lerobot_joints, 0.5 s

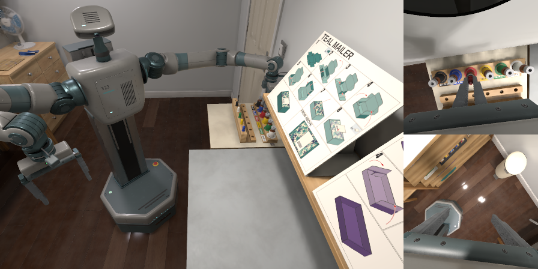R joints -25 120 31 127 -66 76 -131, 436 -372 235, 0 0 -100, 0 -100 0, 128. L joints 62 78 -53 76 82 -98 44, 516 710 110, 0 0 -100, 75 -66 0, 14. Torso joints 648. Base. Camera 1061 -334 856, -55 51 -66, 68 73 0
{"right_j1.pos": -24.6, "right_j2.pos": 120.3, "right_j3.pos": 31.2, "right_j4.pos": 126.9, "right_j5.pos": -65.9, "right_j6.pos": 76.2, "right_j7.pos": -131.5, "right_grip.pos": 100, "left_j1.pos": 62.0, "left_j2.pos": 77.8, "left_j3.pos": -52.5, "left_j4.pos": 76.1, "left_j5.pos": 81.9, "left_j6.pos": -97.9, "left_j7.pos": 44.3, "left_grip.pos": 11, "t1.pos": 648.4, "forward.pos": 0.0, "left.pos": 0.0, "turn_left.pos": 0.0}

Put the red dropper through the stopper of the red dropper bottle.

{"right_j1.pos": -24.6, "right_j2.pos": 120.3, "right_j3.pos": 31.2, "right_j4.pos": 126.9, "right_j5.pos": -65.9, "right_j6.pos": 76.2, "right_j7.pos": -131.5, "right_grip.pos": 100, "left_j1.pos": 61.9, "left_j2.pos": 77.7, "left_j3.pos": -52.6, "left_j4.pos": 76.1, "left_j5.pos": 81.9, "left_j6.pos": -97.8, "left_j7.pos": 44.3, "left_grip.pos": 30, "t1.pos": 648.3, "forward.pos": -0.1, "left.pos": 0.0, "turn_left.pos": 0.0}
